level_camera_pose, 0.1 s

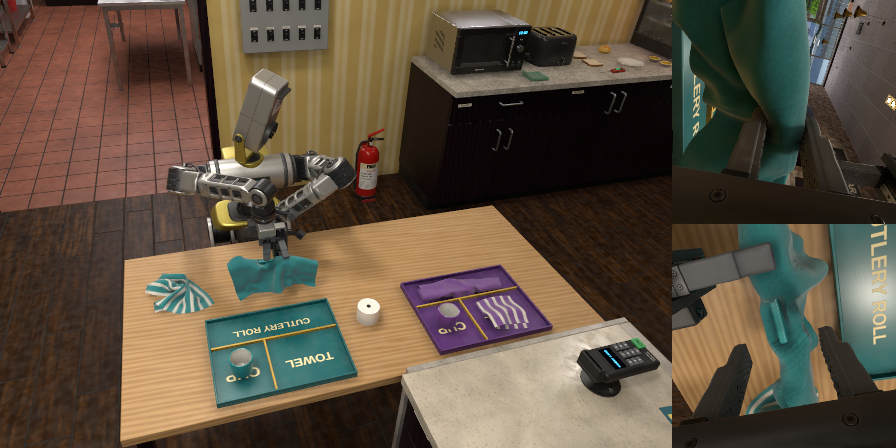R -172 981 1222, -2 100 6, 30 7 -95, 56. L -112 1044 1250, 29 4 -96, 1 -100 -4, 27. Base. Camera 1178, 2 58 81, 100 -4 0
R457745555498600506530507405056 L472761562529504404501400496027 B500500500

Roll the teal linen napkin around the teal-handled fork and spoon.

R461747556498600506530507405056 L472761562529504404501400496024
